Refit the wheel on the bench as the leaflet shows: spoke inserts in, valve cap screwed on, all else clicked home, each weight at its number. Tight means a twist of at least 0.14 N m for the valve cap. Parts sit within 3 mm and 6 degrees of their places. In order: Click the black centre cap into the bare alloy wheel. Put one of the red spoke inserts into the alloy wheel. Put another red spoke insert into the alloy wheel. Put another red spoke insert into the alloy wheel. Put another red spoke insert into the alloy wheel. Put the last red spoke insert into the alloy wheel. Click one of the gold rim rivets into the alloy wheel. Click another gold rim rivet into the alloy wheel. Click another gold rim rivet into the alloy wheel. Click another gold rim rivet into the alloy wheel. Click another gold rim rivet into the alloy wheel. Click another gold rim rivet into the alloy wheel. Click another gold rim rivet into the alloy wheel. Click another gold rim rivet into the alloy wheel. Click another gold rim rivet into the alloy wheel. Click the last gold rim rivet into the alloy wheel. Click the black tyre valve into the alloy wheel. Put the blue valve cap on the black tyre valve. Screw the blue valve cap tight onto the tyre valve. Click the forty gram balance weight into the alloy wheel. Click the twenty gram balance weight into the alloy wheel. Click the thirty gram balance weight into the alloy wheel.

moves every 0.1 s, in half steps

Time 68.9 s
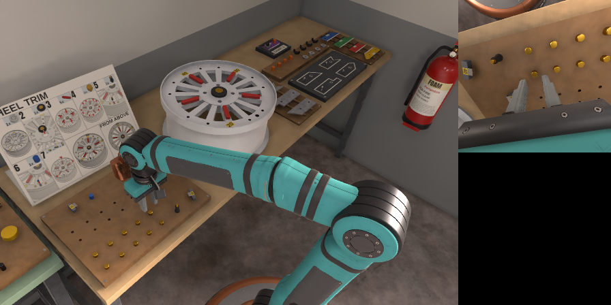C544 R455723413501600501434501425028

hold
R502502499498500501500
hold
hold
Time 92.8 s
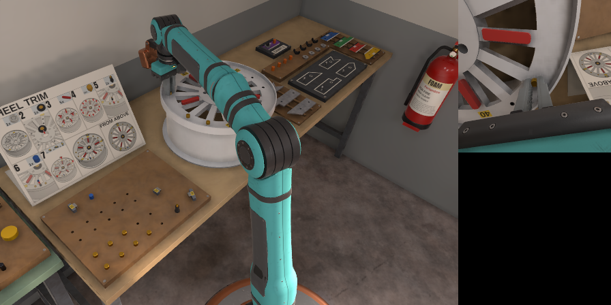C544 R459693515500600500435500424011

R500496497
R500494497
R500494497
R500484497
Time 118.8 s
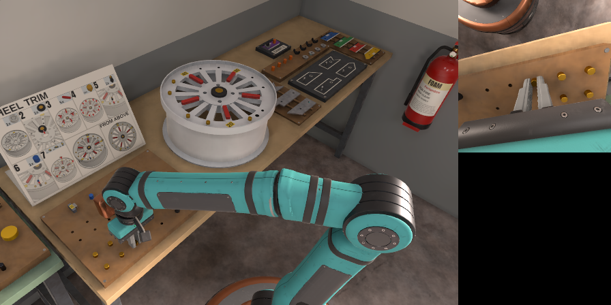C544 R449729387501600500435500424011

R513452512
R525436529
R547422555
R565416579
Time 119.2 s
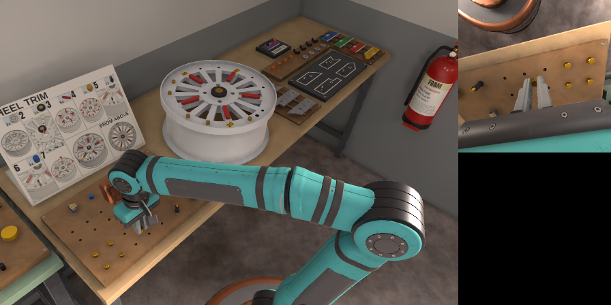C544 R454718394500600500435500424011

R579416595
R587418604
R591424609
R594428612
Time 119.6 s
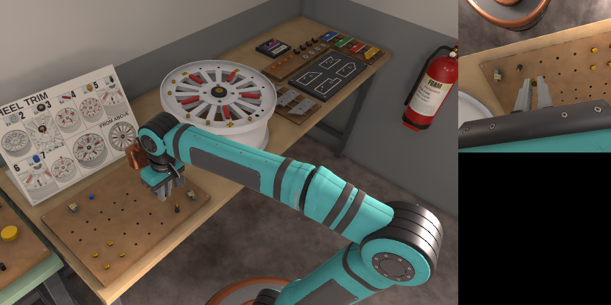C544 R469704412499600499435499424011

R595432614
R596436615
R596438615
R598442617
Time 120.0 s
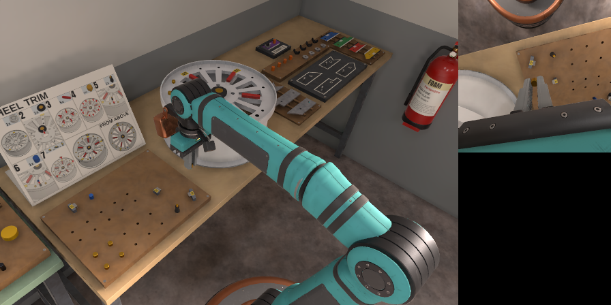C544 R486693433499600499435499424011

R599444615
R599448618
R600452620
R600456620
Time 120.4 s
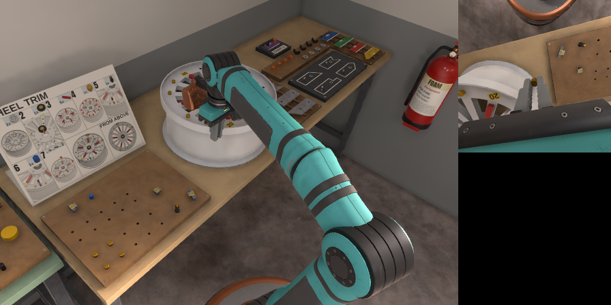C544 R503684454499600499435499424011

R601460621
R601464621
R603472623
R603480623
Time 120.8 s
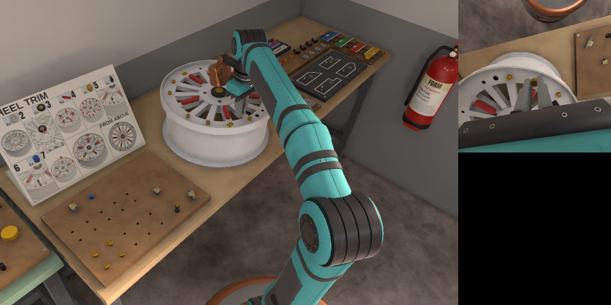C544 R521678476499600500435499424011

R601492621
R596508615
R581530597
R563546573
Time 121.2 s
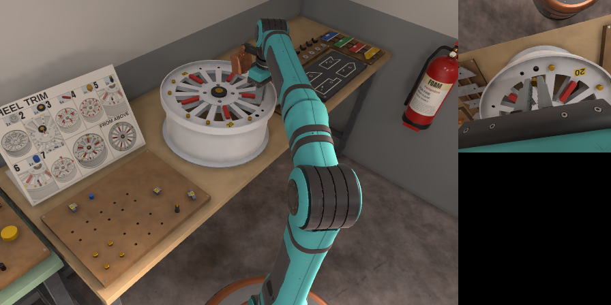C544 R537680495499600499435499424011

R538550544
R520546523
R507530508
hold
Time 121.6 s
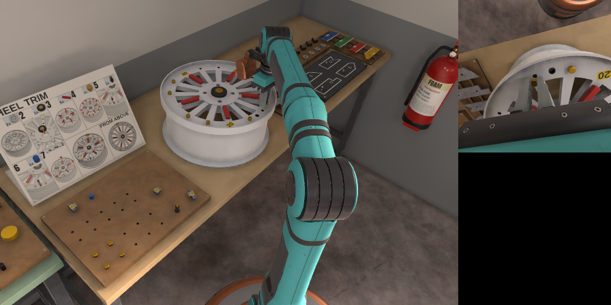C544 R541688500500600500435500424011

hold
R500498497
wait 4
R499496496
hold
hold
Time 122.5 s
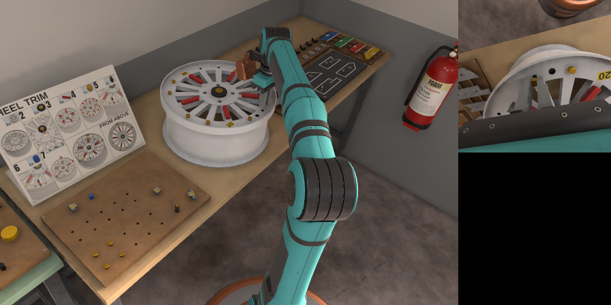C544 R541688499500600500435500424011

hold
R497506497
R497516497
R499524498
R500526497
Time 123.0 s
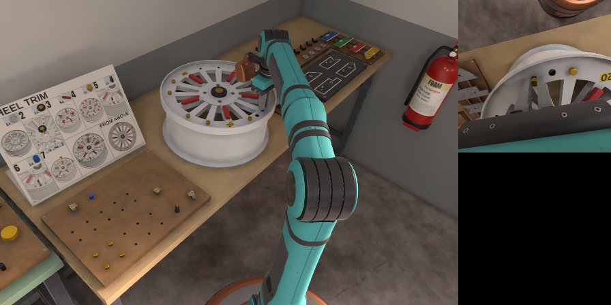C544 R540690499500600500435500424011

R500526497
R500524497
R500518497
hold
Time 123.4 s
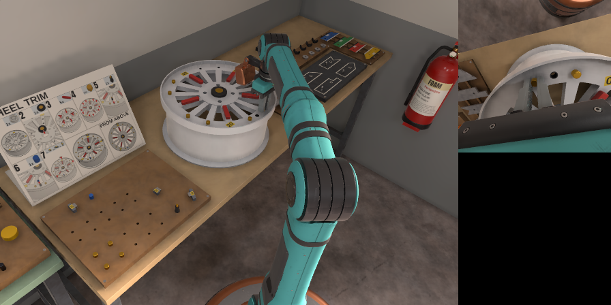C544 R540693499500600501435501424011

R500512497
R500504497
R500498497
R500492497
R500490497
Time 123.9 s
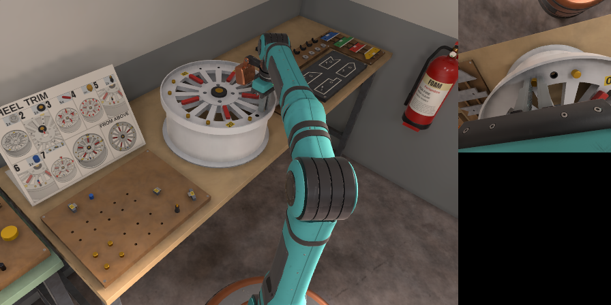C544 R540693499500600500435500424011

hold
hold
R499494496502500499517
hold
R500496497500500500500
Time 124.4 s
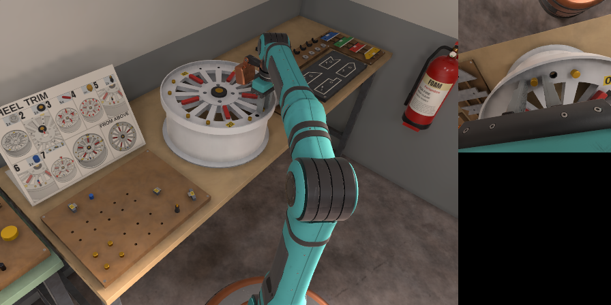C544 R540692499500600500435500424028

R502494499
R502486499
R498474494
R483462480
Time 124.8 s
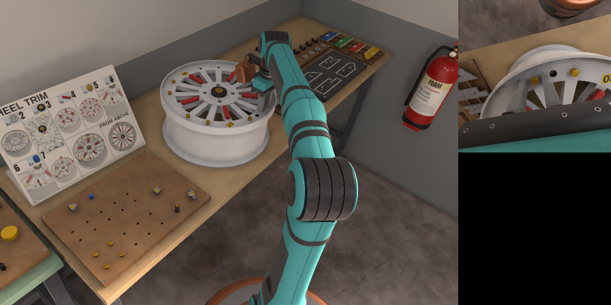C544 R540690499500600500435500424028

R465454462
R438458434
R417468410
R402480395
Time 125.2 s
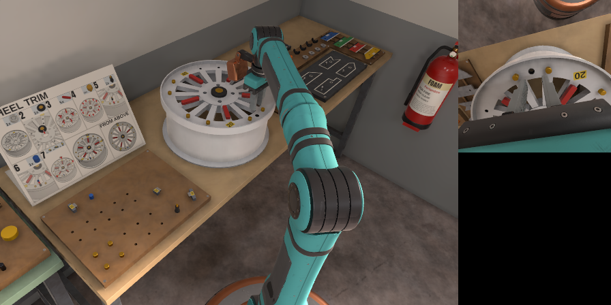C544 R531684490500600500435500424028

R395490387
R394498386
R393504384
R393508384
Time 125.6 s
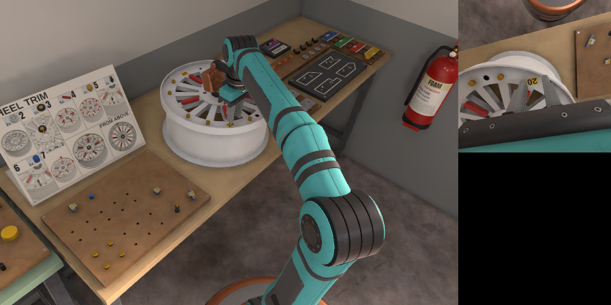C544 R512683470501600500435501424028

R391512385
R394516386
R394520386
R395522387500500503500
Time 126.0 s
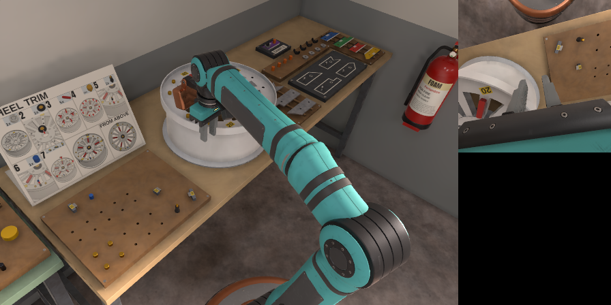C544 R493685450501600501435501424028

R394526388
R394528388
R395532387
R395534387
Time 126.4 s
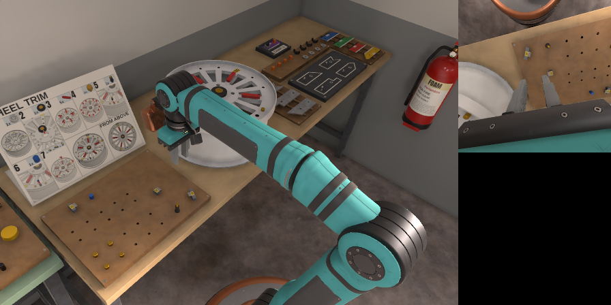C544 R474691430501600501435502424028

R395538390
R396544391
R396548391
R399554392
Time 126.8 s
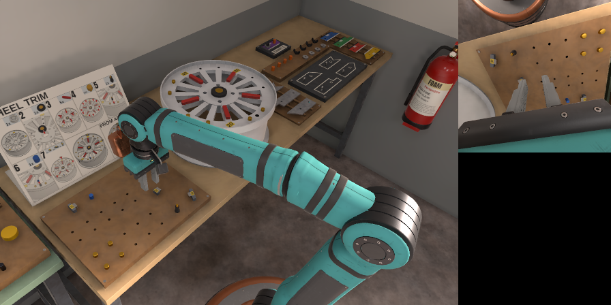C544 R455698411501600501435502424028

R402562395
R408572402
R416576411
R433580428
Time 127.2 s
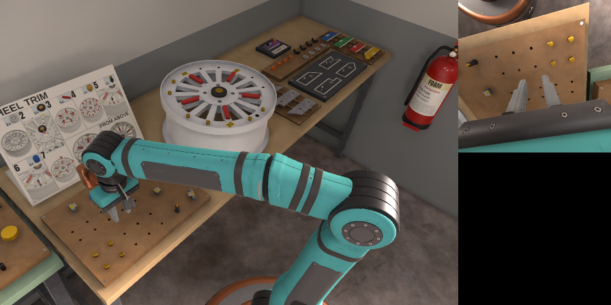C544 R438710393501600501435502424028

R452578447
R473566468
R486552483
R495532494
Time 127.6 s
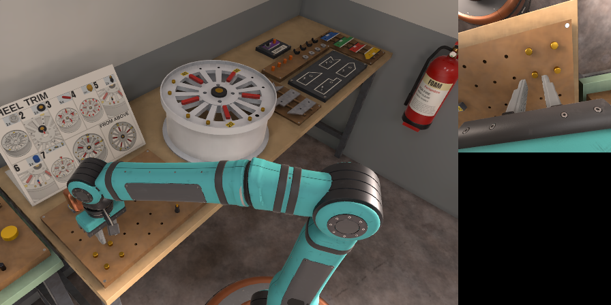C544 R432723386501600501435501424028

hold
R502502499
hold
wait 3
R504498502
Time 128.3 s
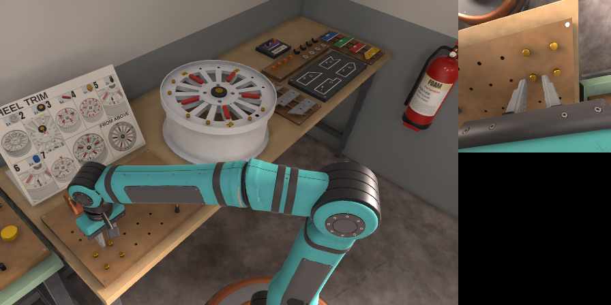C544 R431725386500600501435501424028

hold
R504498502
hold
hold
R503512500
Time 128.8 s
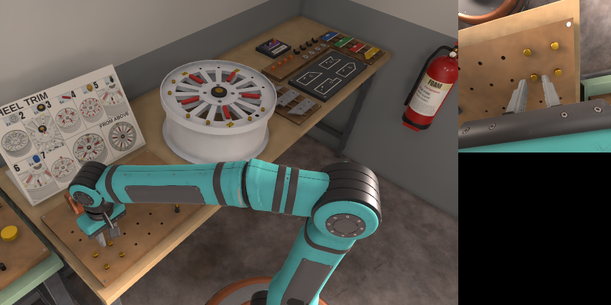C544 R431725386500600501435501424028

R504526502
R504530502
R501522502
R503512500
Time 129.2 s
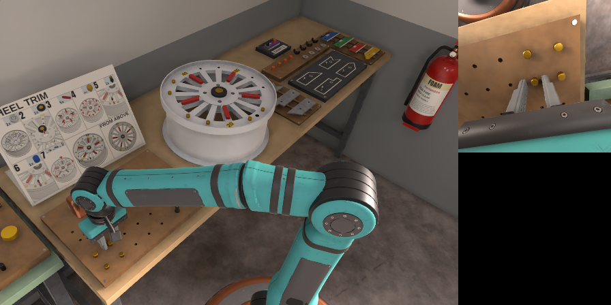C544 R432730386500600501435501424028

R503506500500500500472
hold
hold
hold
hold
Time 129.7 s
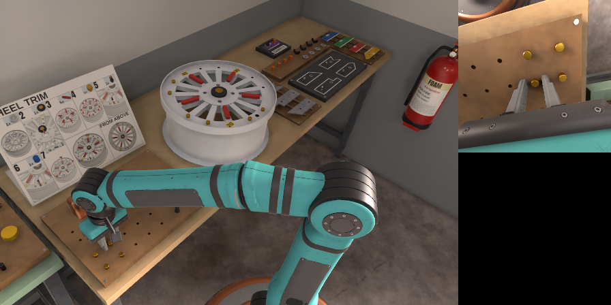C544 R432731386501600500435501424028

hold
hold
hold
R502496499
R502484499
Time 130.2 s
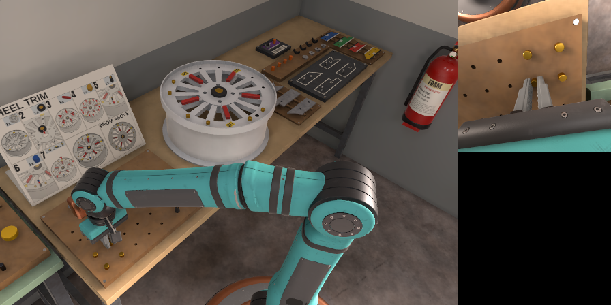C544 R432731386501600500435501424011

R503470503
R508450519
R515436542
R525422576
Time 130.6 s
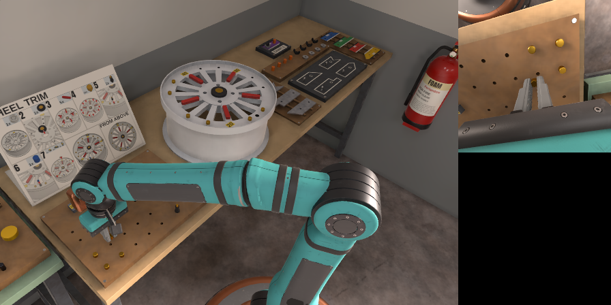C544 R433723389500600500435500424011

R534418605
R541418628
R543422639
R544426644
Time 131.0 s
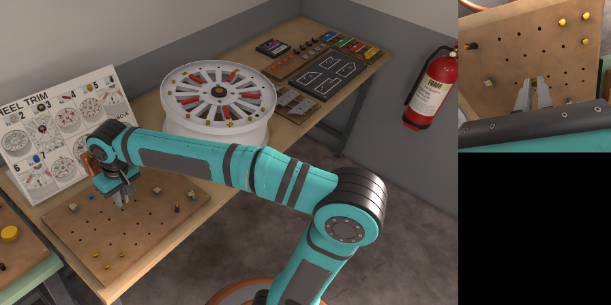C544 R439709410500600500435500424011

R546430645
R547434647
R547436647
R547438650
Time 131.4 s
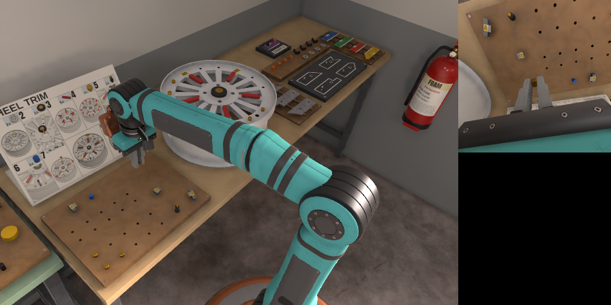C544 R447697436500600500435499424011

R547442650
R548444651
R548448651
R548450654
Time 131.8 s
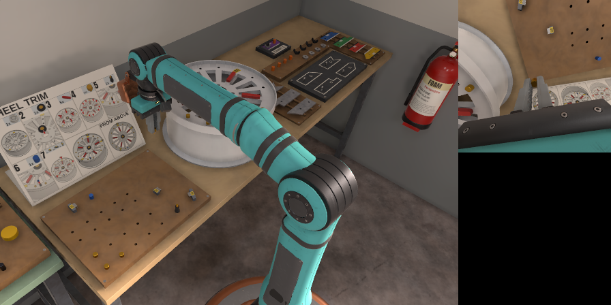C544 R455687463500600500435500424011

R548452654
R548456654
R548458654
R549462655
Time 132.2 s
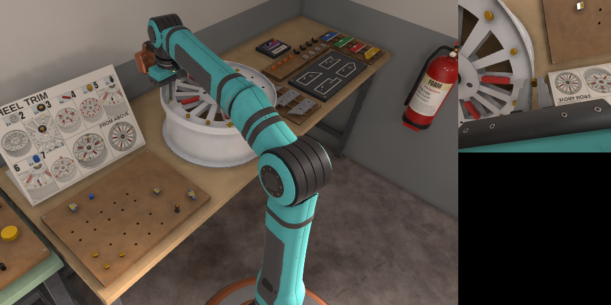C544 R463679491500600500435500424011

R548466657
R548472657
R548476657
R549484658
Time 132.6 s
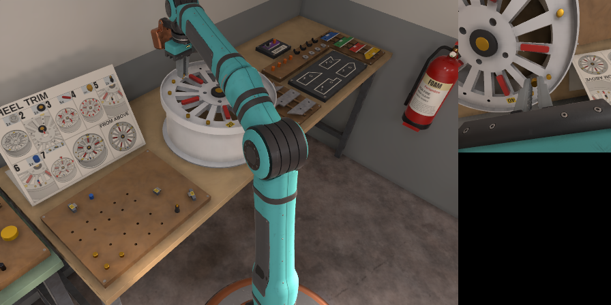C544 R472673519500600500435500424011

R549494658
R546512655
R543528645
R535548620
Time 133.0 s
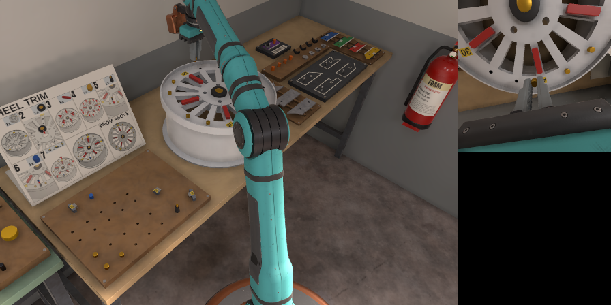C544 R480675547500600500435500424011

R527562590
R516564552
R508554525
R501534507
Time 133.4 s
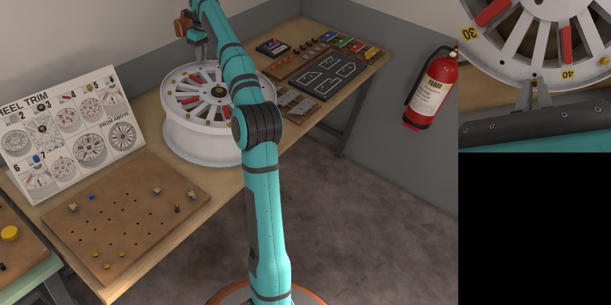C544 R484686560500600500435500424011

hold
R499502498
hold
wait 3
R498496494
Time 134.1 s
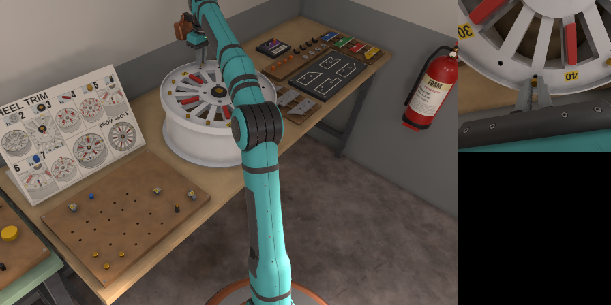C544 R484688560500600500435500424011

hold
hold
hold
hold
R500504497
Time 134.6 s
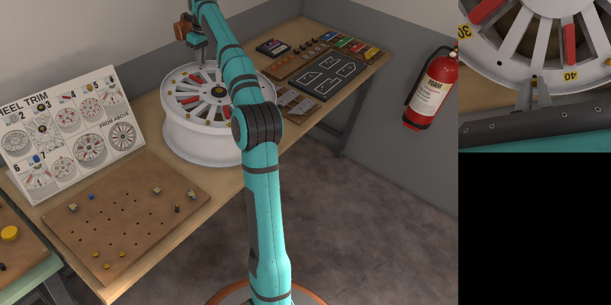C544 R484688560500600500435500424011

R500514497
R500522497
R500526497
R500524497
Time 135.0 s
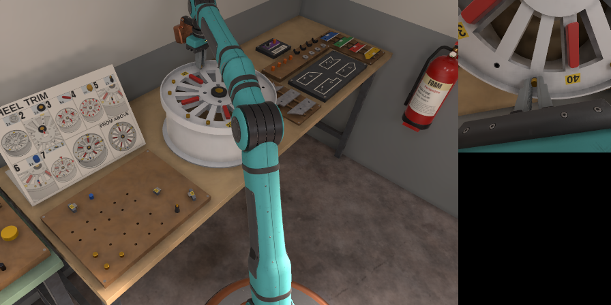C544 R484692560500600500435500424011

R500522497
R500516497
hold
R500510497
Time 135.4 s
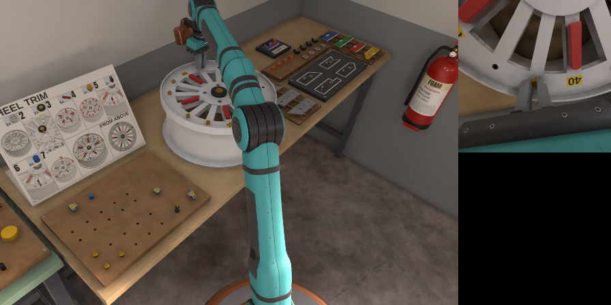C544 R484693560500600501435501424011

R500502497
R500496497
R500490497
R500488497
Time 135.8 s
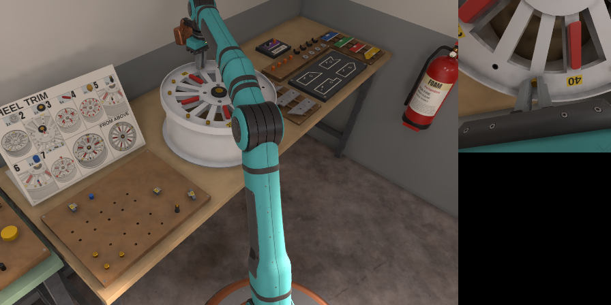C544 R484693560500600500435500424011

hold
hold
R500492497501500502517
R500494497
hold
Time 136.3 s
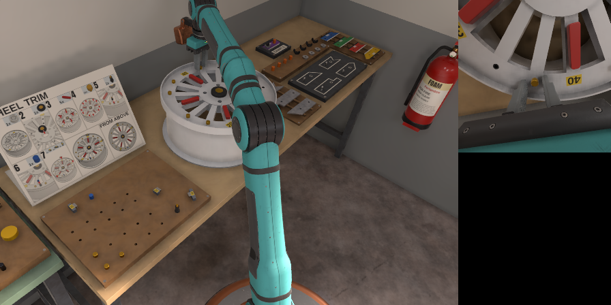C544 R484692560500600500435500424028

R499496498
R499484498
R499472493
R496456477
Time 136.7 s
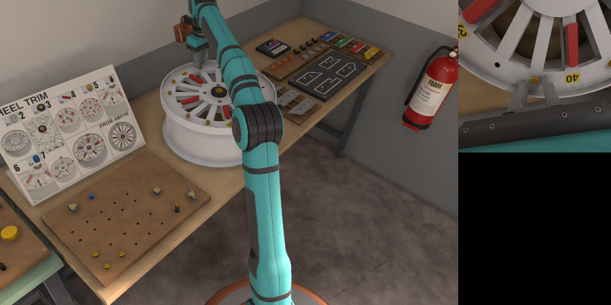C544 R484690559500600500435500424028

R489444454
R480442415
R474452380
R467468357
